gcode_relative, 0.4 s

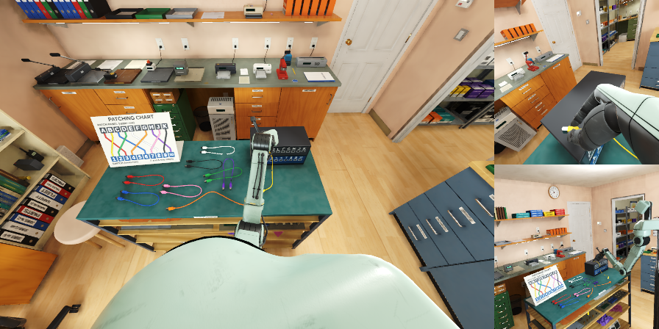R 622 -431 1075, 74 5 -67, -9 -98 -17, 1, tips 19 39 149, 22 66 151, 8 54 77, -13 51 68. Base. Head -31 52. Camera 94 -38 1676, 53 -32 -79, -51 -86 0

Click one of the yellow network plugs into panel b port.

G91 G1 X-19.5 Y4.7 Z-0.8 A14.6 B-2.9 C-5.2 S0.0
M100 (thumb) 1.4 2.3 -0.5
M100 (index) 0.7 -2.7 -0.4
M100 (ring) 0.0 -0.5 -0.2
